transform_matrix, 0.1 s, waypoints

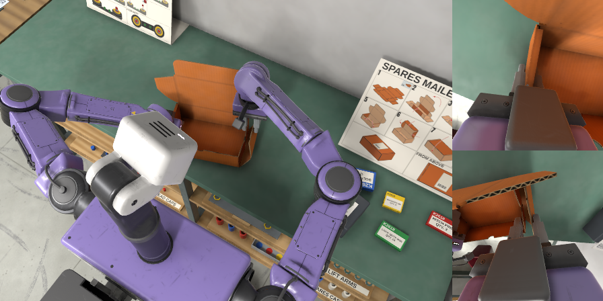R 516 52 139, 0 -1 -100, 30 -95 1, 24. L 448 300 23, 43 16 -89, 30 -95 -2, 13. Base. Camera -56 -247 1131, 41 28 -87, 52 -85 -3
right matrix: 0.954 0.301 -0.002 0.516 0.301 -0.954 -0.010 0.052 -0.005 0.009 -1.000 0.139; gripper: 0.024
left matrix: 0.849 0.303 0.433 0.448 0.259 -0.953 0.159 0.300 0.461 -0.023 -0.887 0.023; gripper: 0.013
base: 0.000 0.000 0.000

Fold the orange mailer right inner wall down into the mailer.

right matrix: 0.954 0.299 -0.002 0.517 0.299 -0.954 0.000 0.052 -0.002 -0.001 -1.000 0.139
left matrix: 0.841 0.326 0.433 0.448 0.261 -0.944 0.204 0.302 0.475 -0.058 -0.878 0.018; gripper: 0.006
base: 0.000 0.000 -0.001
